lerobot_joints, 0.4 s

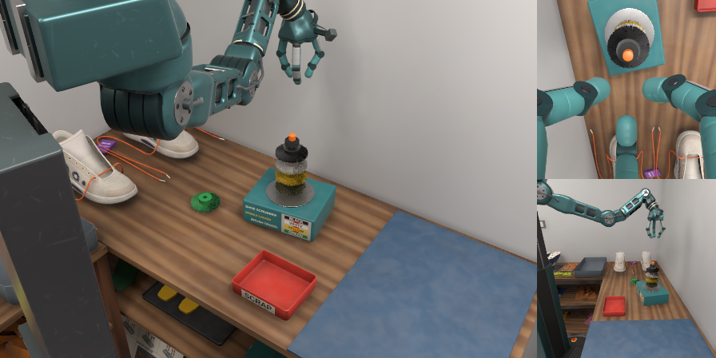R joints -36 63 62 -33 -95 -141, 606 299 1242, 3 -3 -100, -96 27 -4, 31, tips 0 -24 153, 20 12 153, -21 12 153. Torso joints 839. Base. Camera -193 -639 1839, 48 64 -60, 80 -60 0
{"j1.pos": -35.8, "j2.pos": 62.7, "j3.pos": 62.1, "j4.pos": -32.6, "j5.pos": -95.0, "j6.pos": -140.6, "grip.pos": 21, "thumb_x.pos": 0.0, "thumb_y.pos": -24.1, "thumb_z.pos": 152.5, "index_x.pos": 20.5, "index_y.pos": 11.8, "index_z.pos": 152.6, "middle_x.pos": -20.6, "middle_y.pos": 11.9, "middle_z.pos": 152.6, "t1.pos": 839.2, "forward.pos": 0.0, "left.pos": 0.0, "turn_left.pos": 0.0}

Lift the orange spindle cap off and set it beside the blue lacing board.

{"j1.pos": -36.1, "j2.pos": 62.8, "j3.pos": 60.4, "j4.pos": -29.9, "j5.pos": -94.4, "j6.pos": -140.0, "grip.pos": 21, "thumb_x.pos": 0.0, "thumb_y.pos": -24.8, "thumb_z.pos": 152.7, "index_x.pos": 20.9, "index_y.pos": 12.3, "index_z.pos": 153.0, "middle_x.pos": -20.9, "middle_y.pos": 12.3, "middle_z.pos": 153.0, "t1.pos": 839.3, "forward.pos": 0.0, "left.pos": 0.0, "turn_left.pos": 0.0}
